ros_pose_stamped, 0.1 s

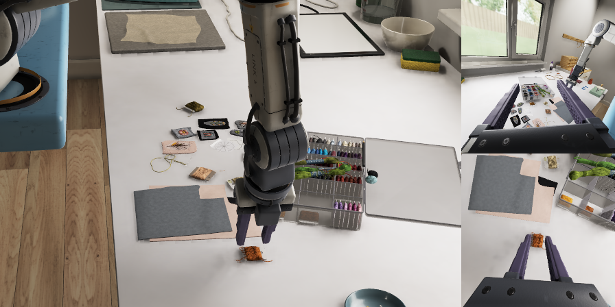R 636 -194 36, 0 39 -92, 100 0 0, 29. L 474 298 324, 77 -63 -7, -61 -76 23, 80. Camera 408 -1076 708, 18 85 -50, 98 -18 4
right_pose: {position: {x: 0.6357, y: -0.1937, z: 0.0363}, orientation: {x: -0.694, y: -0.691, z: -0.143, w: 0.141}}
right_gripper: {position: 0.0291}
left_pose: {position: {x: 0.4740, y: 0.2975, z: 0.3241}, orientation: {x: 0.713, y: -0.164, z: 0.610, w: 0.305}}
left_gripper: {position: 0.0800}

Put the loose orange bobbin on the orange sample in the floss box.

right_pose: {position: {x: 0.6360, y: -0.1922, z: 0.0286}, orientation: {x: -0.694, y: -0.692, z: -0.140, w: 0.139}}
left_pose: {position: {x: 0.4739, y: 0.2976, z: 0.3243}, orientation: {x: 0.713, y: -0.164, z: 0.610, w: 0.305}}
